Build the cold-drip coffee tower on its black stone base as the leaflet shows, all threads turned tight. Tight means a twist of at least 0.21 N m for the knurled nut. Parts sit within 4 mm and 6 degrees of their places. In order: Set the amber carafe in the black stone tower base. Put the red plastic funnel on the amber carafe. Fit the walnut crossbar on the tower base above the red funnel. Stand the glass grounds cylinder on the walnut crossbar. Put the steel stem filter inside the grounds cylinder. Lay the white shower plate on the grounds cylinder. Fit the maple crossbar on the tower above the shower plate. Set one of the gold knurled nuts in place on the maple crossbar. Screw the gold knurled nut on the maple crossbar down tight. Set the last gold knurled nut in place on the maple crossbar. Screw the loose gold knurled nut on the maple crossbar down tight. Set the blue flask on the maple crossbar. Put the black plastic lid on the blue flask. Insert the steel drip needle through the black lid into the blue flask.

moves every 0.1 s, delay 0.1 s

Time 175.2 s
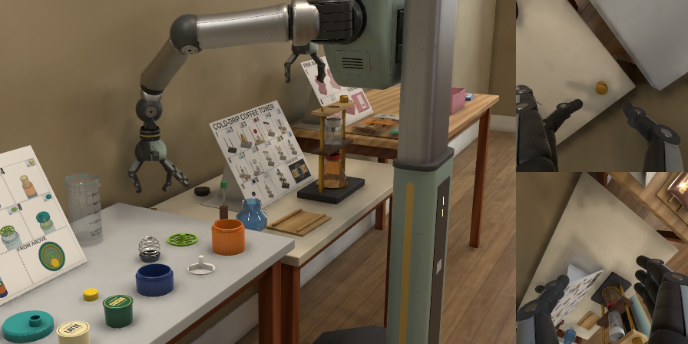C517 R544602880500600500599500515100t500441645i523558647m500558647r477557647e615513881 L424666752499600501403499475058t500539645i523400632m500463646r477397629e462549703

L501512499
L501503498
hold
hold
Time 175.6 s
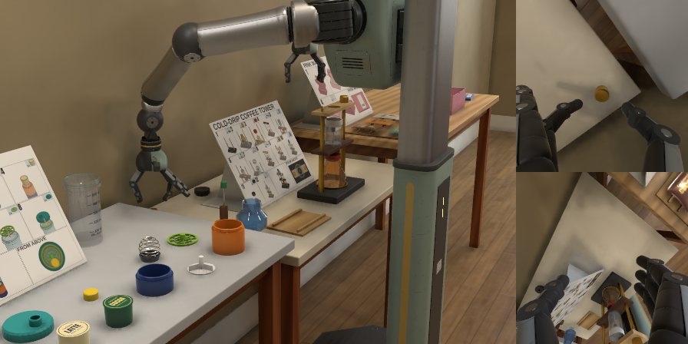C517 R544602880500600500599500515100t500441645i523558647m500558647r477557647e615513881 L424670752498600501403498475058t500539645i523400632m500463646r477397629e463551704

hold
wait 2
L500508500t500497500i500497497m500503500
L499517501t500493500m500507500
L500522500t500490500m500510500
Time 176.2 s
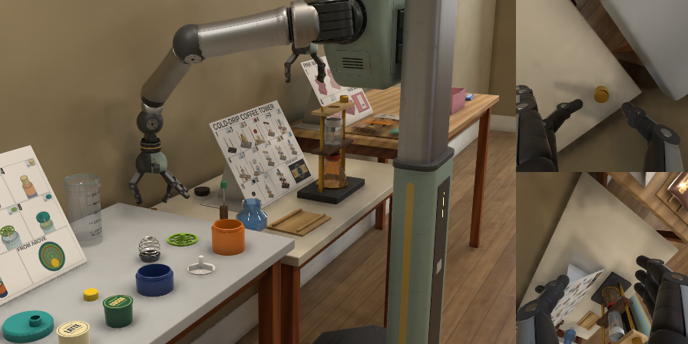C517 R544602880500600500599500515100t500441645i523558647m500558647r477557647e615513881 L424674752498600501403498475054t500537645i523400632m500465646r477397629e463554706

L500521500500500500500t500488500m500512500
L501513499t500489500i500497497m500512500
Lt500495500m500504500
Lt500493498i500498498m500510497r500501501
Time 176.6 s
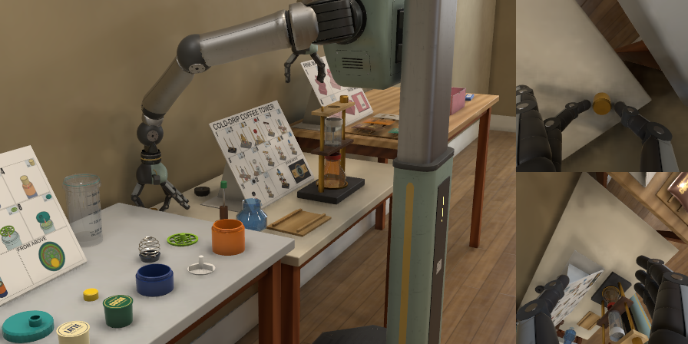C517 R544602880500600500599500515100t500441645i523558647m500558647r477557647e615513881 L424680752498600501403499475030t500525645i523401632m500478647r477397629e465559709

L501499499500500500500t500499500i500497497m500501500r500500499
Lt500497500m500503500
Lt500498500m500503500
Lt500488496i500499499m500518493r500501500
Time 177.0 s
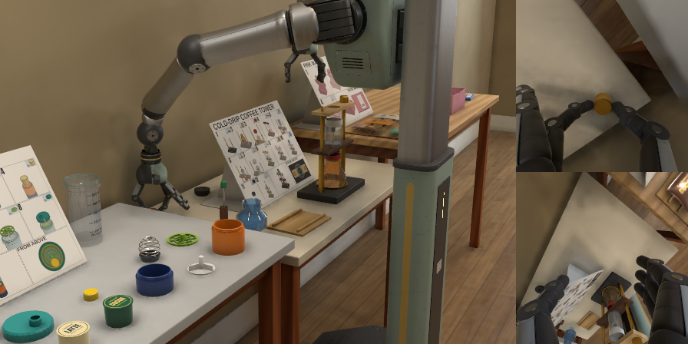C517 R544602880500600500599500515100t500441645i523558647m500558647r477557647e615513881 L424680752498600501403499475025t500523644i523401633m500480646r477401632e465559709

Lt500480492i500502501m500530485r500502502
Lt500477490i500505504m500533482r500505504
Lt500476490i500505504m500533483r500505504
Li500504503r500505504
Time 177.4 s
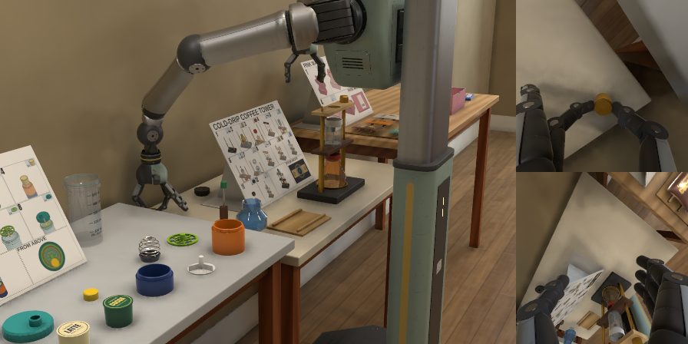C517 R544602880500600500599500515100t500441645i523558647m500558647r477557647e615513881 L424680752498600501403499475021t500521644i523408638m500483645r477406636e465559709

Lr500504503
L501497499t500478491i500502501r500503502
L501486499
L500472498
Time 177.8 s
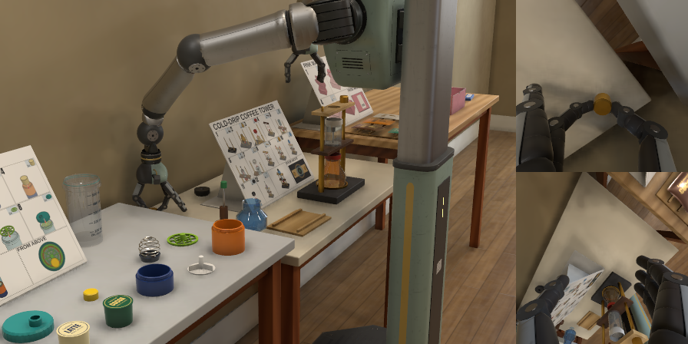C517 R544602880500600500599500515100t500441645i523558647m500558647r477557647e615513881 L424678752498600501403499475020t500521644i523411640m500482645r477410640e464557708

L500457498t500479491i500503502m500533483r500502501
L501446499i500505503
L501439499m500532483r500503502
L502440499i500502501r500504502
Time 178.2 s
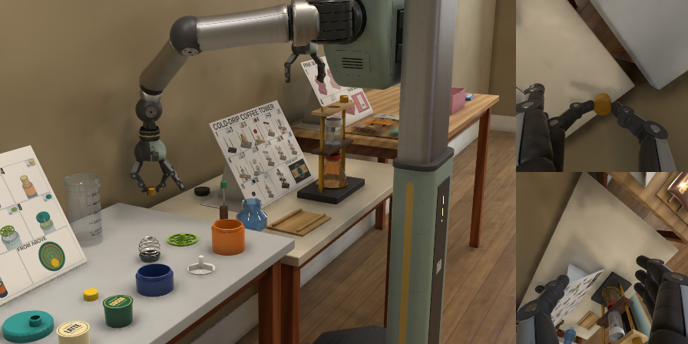C517 R544602880500600500599500515100t500441645i523558647m500558647r477557647e615513881 L424656752498600501403498475020t500521644i523415642m500482645r477412641e462543699

L504440501500499499500i500502501e500465491
L506441502499497499500e501466492
L509441503499494500500i500502501r500503501e503467494
L515443506500491500500
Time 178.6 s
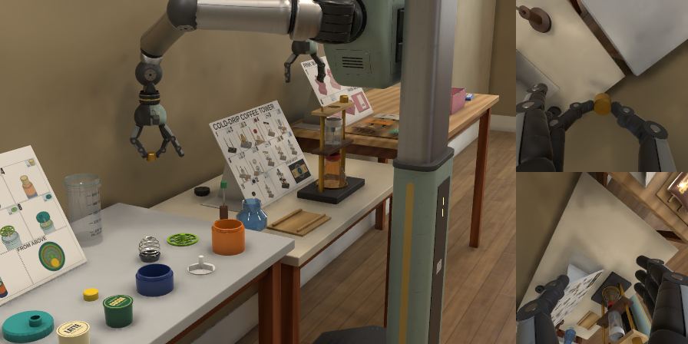C517 R544602880501600500599499515100t500441645i523558647m500558647r477557647e615513881 L426630753498600501404498470020t500521644i523416643m500482645r477417643e462527693

L523446511500486500500i500502501r500504502
L531452514500481499500i500502501r500504502e506470504
L539463519500476499500e508466511
L546471523499472500500e507473516
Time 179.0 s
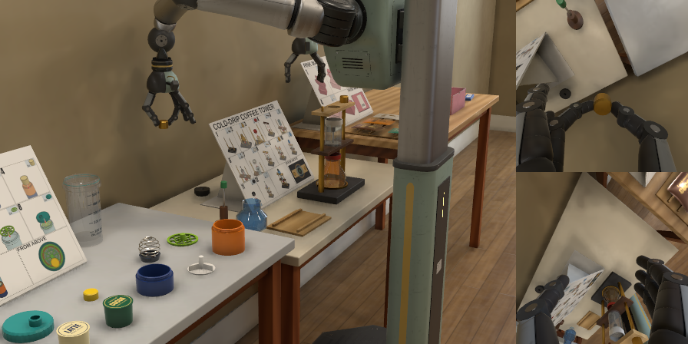C517 R544602880500600500599500515100t500441645i523558647m500558647r477557647e615513881 L439609760498600501416499445020t500521644i523418644m500482645r477421645e465514693

L550477524499470500500e507478519
L549478524500470500500e509476521
L550478524500469500500e510477523
L550478523501469500500e512477523
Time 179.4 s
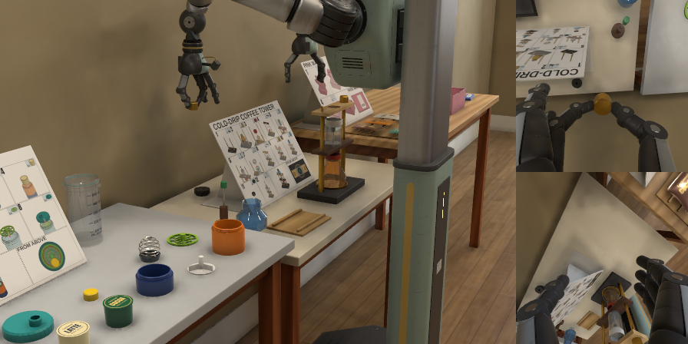C517 R544602880500600500599500515100t500441645i523558647m500558647r477557647e615513881 L461599771498600499449498414020t500521644i523418644m500482645r477422645e469503701

L550479524501469500500e513479525
L551480525501469499500e515480529
L551483525500468499500e514484530
L550486524500468500500e511493530
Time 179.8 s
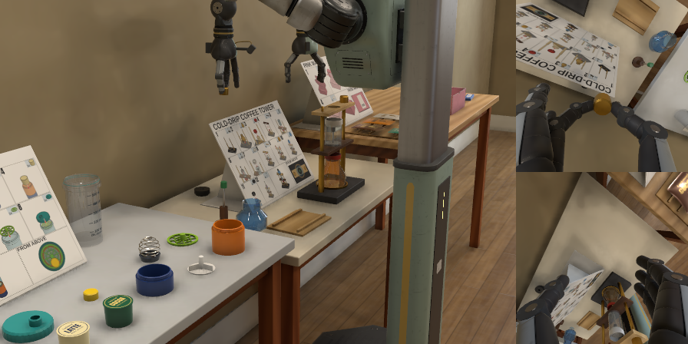C517 R544602880500600500599500515100t500441645i523558647m500558647r477557647e615513881 L483591782499600498494498400020t500521644i523418644m500482645r477422645e475494713

L547494522501471500500e508501530
L539502518501476500500e506506527
L525510511501484500500e502509520
L512514504501492499500
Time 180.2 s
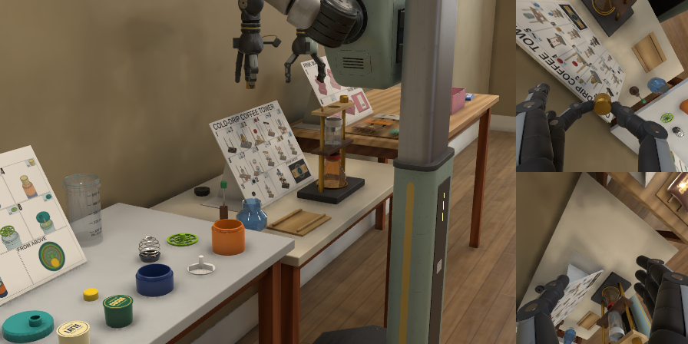C517 R544602880500600500599500515100t500441645i523558647m500558647r477557647e615513881 L500592790499600498529499404020t500521644i523418644m500482645r477422645e478496724

L504510500
hold
L500499498500500500500
hold
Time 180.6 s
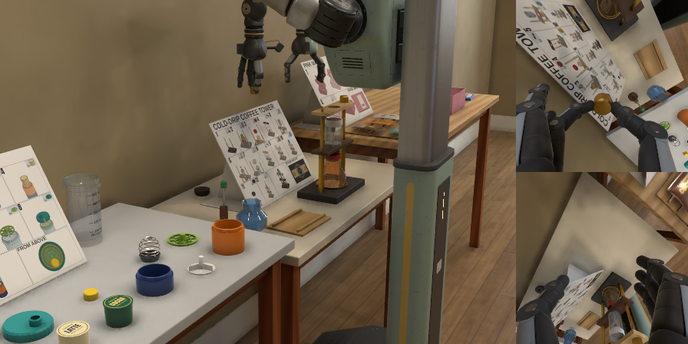C517 R544602880500600500599500515100t500441645i523558647m500558647r477557647e615513881 L501594791500600499532499405020t500521644i523418644m500482645r477422645e477498725

L501499499
B493497500
B481490500
B469484500
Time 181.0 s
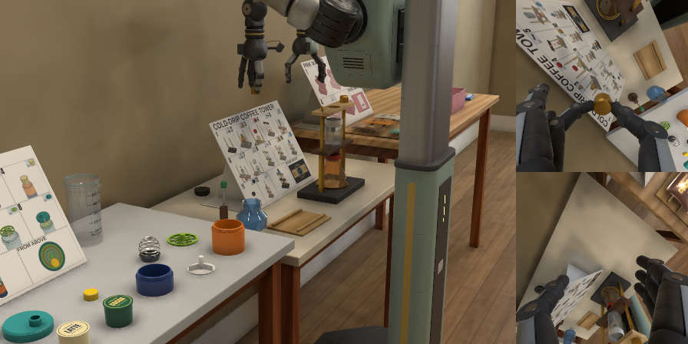C517 R546602880501600500599499515100t500441645i523558647m500558647r477557647e619513881 L503595791501600498532498405020t500521644i523418644m500482645r477422645e481498725

B459479500
B451475500
B448473500
B448474499
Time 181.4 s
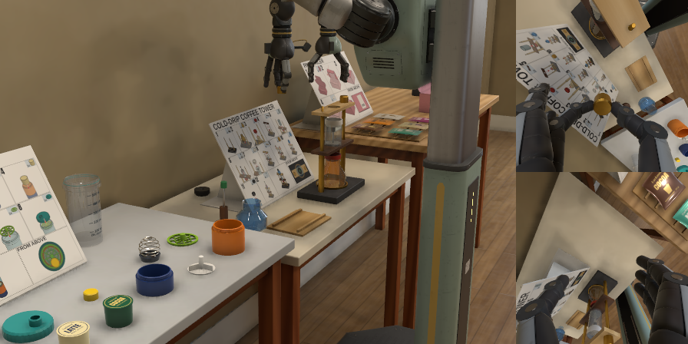C517 R571602879500600500599500515100t500441645i523558647m500558647r477557647e642514880 L529594789500600499531499405020t500521644i523418644m500482645r477422645e504497724

B453477499
B460480500
B471485500
B483491500
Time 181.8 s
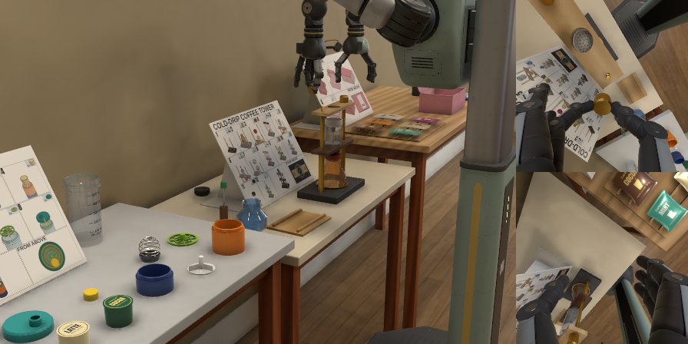C517 R592602878500600500599500515100t500441645i523558647m500558647r477557647e661513879 L549594789500600498531499405020t500521644i523418644m500482645r477422645e524498723

hold
hold
hold
hold
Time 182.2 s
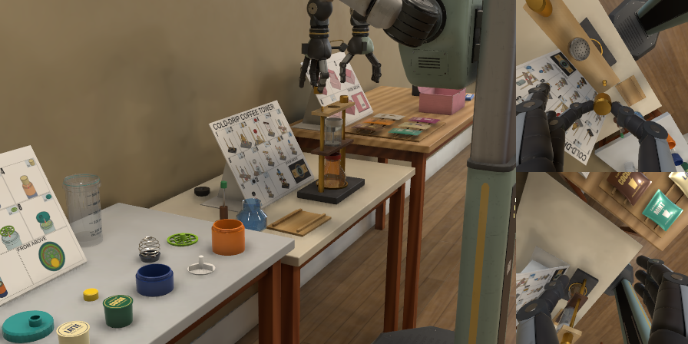C517 R591602878501600500599499515100t500441645i523558647m500558647r477557647e662513879 L548595789500600498532498405020t500521644i523418644m500482645r477422645e525498723

hold
hold
hold
hold
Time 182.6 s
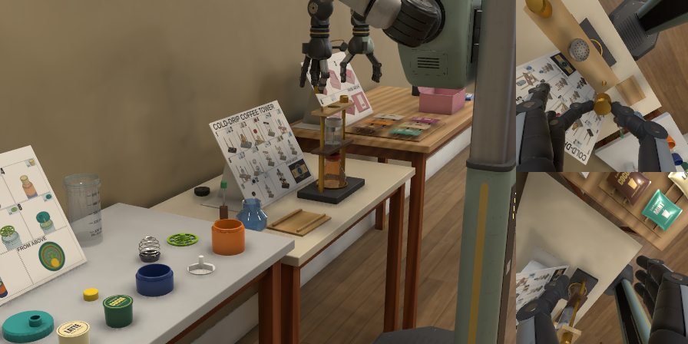C517 R593602878500600500599500515100t500441645i523558647m500558647r477557647e664513879 L550594789500600498531499405020t500521644i523418644m500482645r477422645e526497724

hold
hold
L500508497
L500516497
